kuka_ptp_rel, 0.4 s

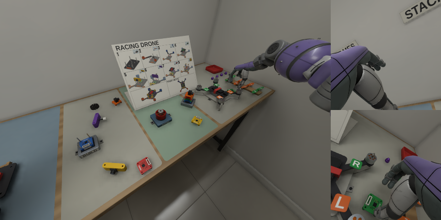R joints 123 62 -91 38 110 -55 -31, 615 -585 60, 2 0 -100, 100 1 2, 50, tips 15 14 125, 23 79 125, 7 79 126, -10 40 66. L joints 124 56 -40 116 41 -112 59, 538 321 371, 46 13 -88, -74 -49 -47, 96, tips 15 12 123, 21 -106 124, 4 -106 125, -13 -107 122. Torso joints 315. Base. Head -18 43. Camera 195 -26 381, 70 -23 -68, -31 -95 0

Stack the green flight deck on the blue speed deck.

R: PTP_REL {A1 -2.12, A2 0.03, A3 0.62, A4 0.08, A5 0.73, A6 1.47, A7 -0.56}
R: GRIP(49.7)
L: PTP_REL {A1 0.03, A2 -0.07, A3 -0.04, A4 -0.02, A5 -0.04, A6 -0.03, A7 0.01}
